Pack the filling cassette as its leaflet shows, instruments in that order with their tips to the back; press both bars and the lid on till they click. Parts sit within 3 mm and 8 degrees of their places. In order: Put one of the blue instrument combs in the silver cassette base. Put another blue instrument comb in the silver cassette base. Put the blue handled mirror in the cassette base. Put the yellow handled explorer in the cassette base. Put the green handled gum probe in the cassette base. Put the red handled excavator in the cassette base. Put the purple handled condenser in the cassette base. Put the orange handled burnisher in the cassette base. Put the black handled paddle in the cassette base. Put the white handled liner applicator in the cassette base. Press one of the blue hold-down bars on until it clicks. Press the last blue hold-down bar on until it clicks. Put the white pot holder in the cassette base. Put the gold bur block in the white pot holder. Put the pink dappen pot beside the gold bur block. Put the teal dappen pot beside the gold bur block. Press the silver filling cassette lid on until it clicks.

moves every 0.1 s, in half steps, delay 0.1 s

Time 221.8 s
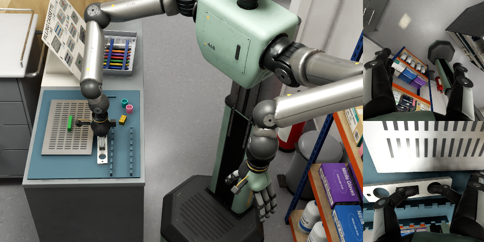C546 R446868564499600507488493599019t500481628i523598633m500517630r477603629e441757621 L566783445500600500433500574126t500576645i523426647m500426647r477426647e635688466

Rt500503500m500495500
Rt500498501m500495500
Rt500498500m500498500
Rt500504498i500503497m500493496r500499501
Rt500510494i500501500m500485490r500496503
Rt500514492i500497502m500479486r500493506
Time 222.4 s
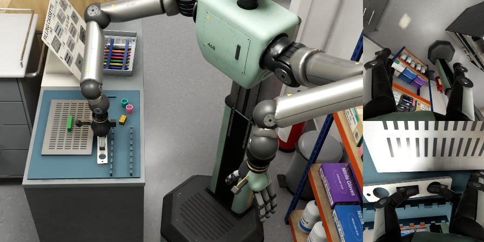C546 R446868565499600508488492599013t500483628i523598634m500513630r477602630e441757621 L566783446500600500433500574126t500576645i523426647m500426647r477426647e635687466

R501498502i500495504r500494505
R500488503t500513493i500494505m500480488r500494505
R501474504i500493505m500479487r500494505
R502460514498504501500t500513492i500495503r500493505
R503454529500508500500i500497502r500495503
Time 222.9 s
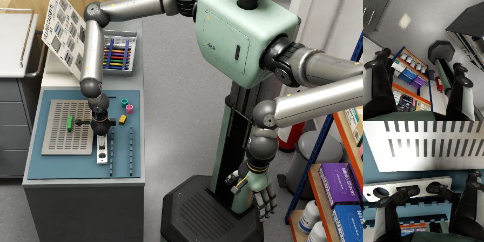C546 R446864565499600507488493599011t500484629i523590639m500512630r477593637e441755624 L566783445500600500433500574126t500576645i523426647m500426647r477426647e635687466

R504462554500516500500i500496502r500497502
R504476580500524500500i500495503r500497502
R505490603500528500500r500496503
R506496610499530498500i500496502r500497502
R507496614499532498500r500499500
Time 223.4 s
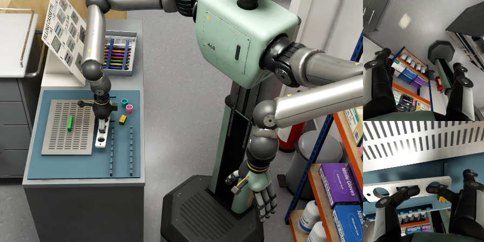C546 R447857584500600507507493599011t500484629i523584642m500512630r477587641e443750646 L566783445500600500433500574126t500576645i523426647m500426647r477426647e635688466

R507496611500532500500r500502499
R506498610500532500500i500497501
R507498611502532499500
R507496609500532500500
R508496610500532500500i500498501
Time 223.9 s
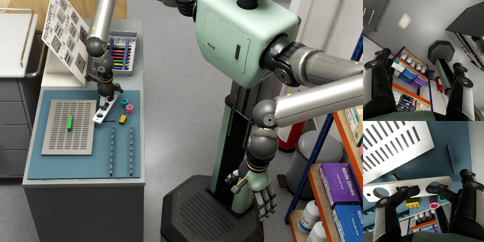C546 R449857614503600507537493593011t500484629i523580644m500512630r477587642e454742672 L566783446500600500433500574126t500576645i523426647m500426647r477426647e634687466

R508496613500534500500
R507496611500532500500
R506496610500532500500
R507496611500532500500e563462557
R508496613500532500500e563466551
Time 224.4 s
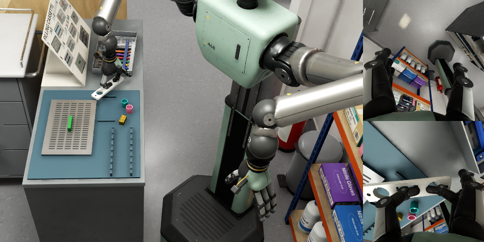C546 R451856644505600506564492577011t500484629i523578645m500512630r477587641e471732690 L566782446500600500433500574126t500576645i523426647m500426647r477426647e634688466

R507496611498532501500
R507496611498534501500
R509496614500532500500
R508496610500532500500
R508496610500532500500e544484521
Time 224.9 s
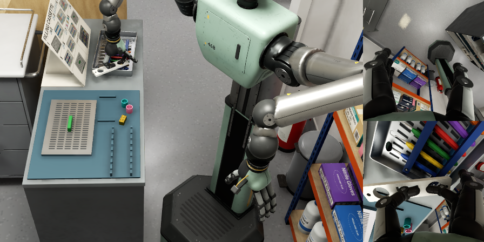C546 R453855674506600504584493554011t500484629i523578645m500512630r477587641e485723699 L566782446500600500433500574126t500576645i523426647m500426647r477426647e634687466

R507496611500532500500
R507496611500532500500
R508496613500534500500
R507494609501532502500
R508494610501532502500e516506507
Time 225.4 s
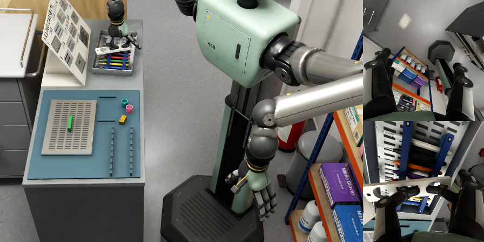C546 R454855704507600501596493526011t500484629i523578645m500512630r477587641e492721702 L566782446500600500433500574126t500576645i523426647m500426647r477426647e634687466

R509496607500532500500e514514507
R508498597500528500500
R507502583501524502500
R504510551501516502500
R503518526
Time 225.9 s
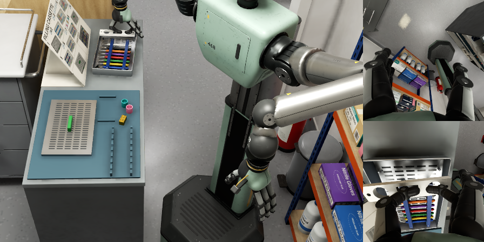C546 R456855729507600500600493500011t500484629i523578645m500512630r477587641e493725703 L566782446500600500433500574126t500576645i523426647m500426647r477426647e634687466

R502512509500502500500
hold
hold
R504498499
hold
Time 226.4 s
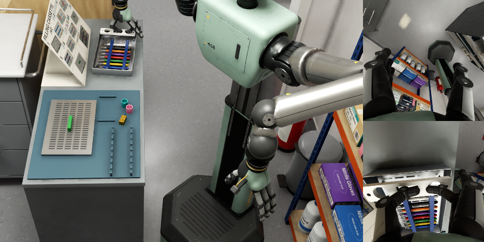C546 R456857731507600500600493498011t500484629i523578645m500512630r477587641e491727702 L566782446501600500433500574126t500576645i523426647m500426647r477426647e634687466

R504500499
R506500498
hold
Rt500514491m500480488
hold
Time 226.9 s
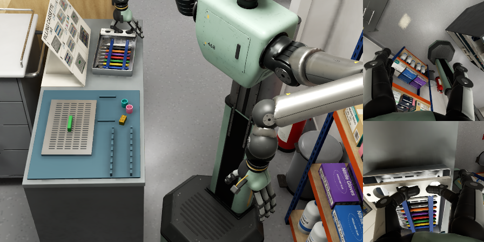C546 R456858731507600500600493498011t500484629i523578645m500512630r477587641e492727702 L566782446501600500433500574126t500576645i523426647m500426647r477426647e634687466

hold
Ri500512494m500480487r500505496
Ri500514492
Ri500513492
Ri500512492r500505496
Ri500512491
Ri500510492
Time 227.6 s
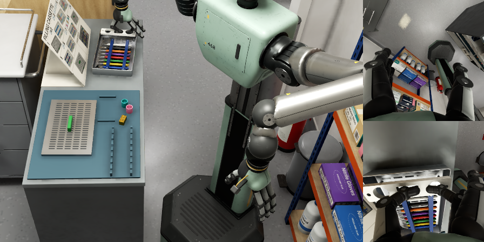C546 R456858731507600500600493498011t500484629i523596635m500512630r477588641e492727702 L566782446501600500433500574126t500576645i523426647m500426647r477426647e634687466

hold
Ri500503497
hold
hold
hold
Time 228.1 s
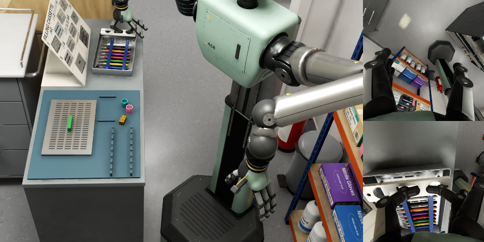C546 R456858731507600500600493498011t500484629i523603628m500512630r477588641e492727702 L566782446501600500433500574126t500576645i523426647m500426647r477426647e634687466

hold
R500496500
hold
R503498500
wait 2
R502504499
R503512497
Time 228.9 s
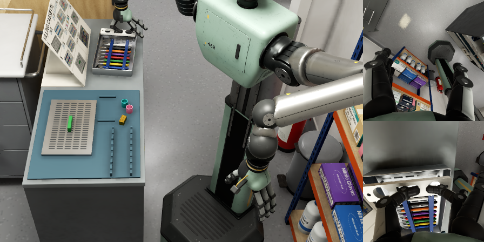C546 R456858731507600500600493498011t500484629i523604628m500512630r477588641e491727702 L566782446501600500433500574126t500576645i523426647m500426647r477426647e634687466

R502518496501502502500
R503522497
R502524499
R500522503
R497520505501500502500e463504481
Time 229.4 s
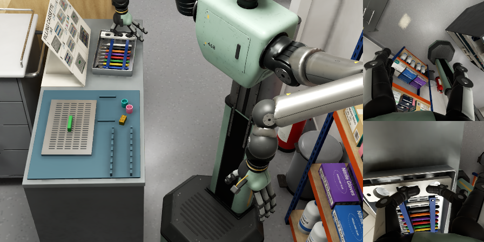C546 R456864730507600500600493497011t500484629i523604628m500512630r477588641e489732701 L566782446500600500433500574126t500576645i523426647m500426647r477426647e634687466

R500520500e442494468
R503516497500500500500
R502514496r500505496
R502510499r500505496
Rr500505496
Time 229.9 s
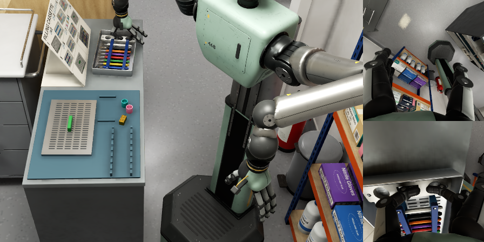C546 R456868731508600500600492497011t500484629i523604628m500513630r477592638e476732694 L566783446500600500433500574126t500576645i523426647m500426647r477426647e634687466

Rr500505496
Rr500505496
R502502499500500500500t500510494m500484491r500502499
Rt500504498m500494497
Rt500499500m500499500r500499501
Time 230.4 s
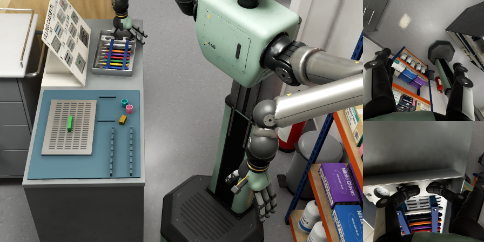C546 R456868731508600500600492497011t500484629i523604628m500513630r477595636e476732694 L566783446500600500433500574126t500576645i523426647m500426647r477426647e634687466

Rm500501500
Rt500499500
Rt500499500m500501500
Rt500497500m500503500
Rt500495500m500505500
Rt500495500
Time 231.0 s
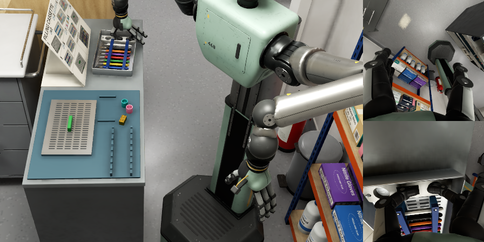C546 R456868731508600500600492497017t500481629i523604628m500515630r477594637e476732694 L566783446500600500433500574126t500576645i523426647m500426647r477426647e634687466

Rt500498500m500504501r500499501
R503498497m500504501
R504488499
R504476499m500504502r500498501
R504458502m500501501r500500499
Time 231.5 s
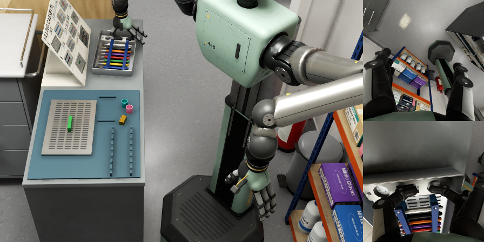C546 R456866730508600500600492497023t500479628i523604628m500519630r477592638e478729695 L566782446501600500433500574126t500576645i523426647m500426647r477426647e634687466

R503444500r500505496
R503440500t500501501i500499501m500499500r500509493
R503446500r500508494
R501458502t500501500r500506495
R501472502
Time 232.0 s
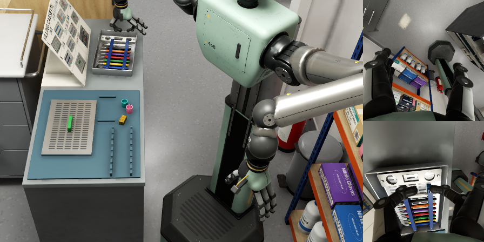C546 R456853731507600501600493497022t500479629i523603629m500519631r477600631e485718698 L566783446501600500433500574126t500576645i523426647m500426647r477426647e634687466

R502486499
hold
hold
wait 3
Rt500494507m500506506
Rt500478516m500523515
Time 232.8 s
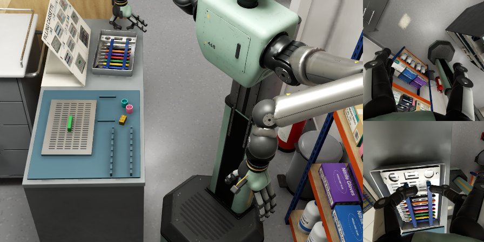C546 R456851730508600500600492497024t500479630i523603629m500520632r477602629e485717698 L566782446501600500433500574126t500576645i523426647m500426647r477426647e634687466

Rt500457517m500542516
Rt500455511m500547509
Rt500466502
Rt500482498m500516498
Rt500490497
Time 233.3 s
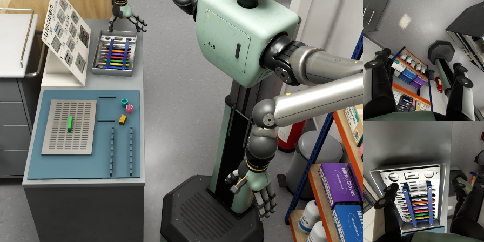C546 R456851730508600500600492497125t500430647i523603629m500572647r477602629e485717698 L566782446500600500433500574126t500576645i523426647m500426647r477426647e634687466

hold
Rt500502499m500499499
R504498486498504501500t500507500m500496500
R506498469498512501500t500510500m500492500
R507496450500520500500t500510500m500491500
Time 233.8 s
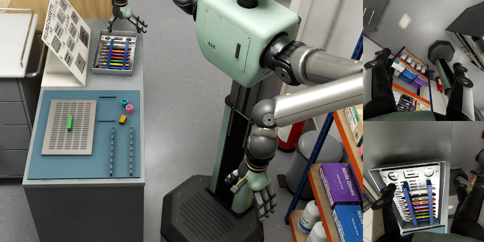C546 R456851727507600499600493493118t500433645i523603629m500569647r477602629e486716698 L566782446501600500433500574126t500576645i523426647m500426647r477426647e634687466

R508496431501526502500t500509500m500490500
R509498414501532502500t500507499m500490499
R509498407500534500500t500505499m500489499e522494508
R508496403498536501500t500505500m500489500
R508496403498536501500t500506500m500489500
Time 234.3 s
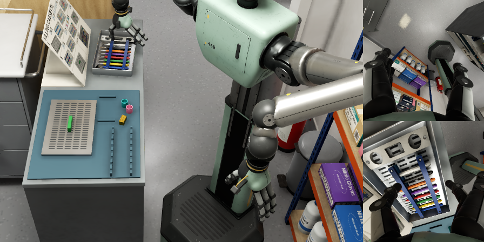C546 R457851704506600498593494465092t500443645i523603629m500552646r477602629e492713700 L566783446501600500433500574126t500576645i523426647m500426647r477426647e634687466

R509498401500538500500t500507500m500489500
R510498403500538500500t500508500m500489500
R508498403498536501500t500508500m500489500
R509498401498536501500t500508500m500489500e497518503
R510498403500536500500t500509500m500495500e490524501
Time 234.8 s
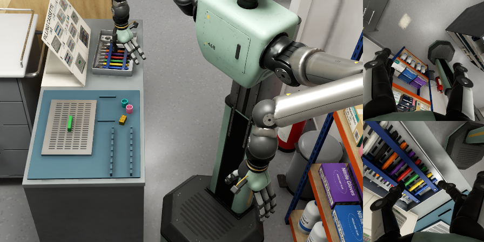C546 R459850678504600497576495435066t500452645i523603629m500536647r477602629e492715701 L566783446501600500433500574126t500576645i523426647m500426647r477426647e634687466

R509498401500536500500t500509500m500496500
R509498401500536500500t500509500
R508498403500536500500t500509500m500498500
R508498403500538500500t500503499i500499501m500494499
R508498403500538500500t500510498i500495504m500482496r500496503
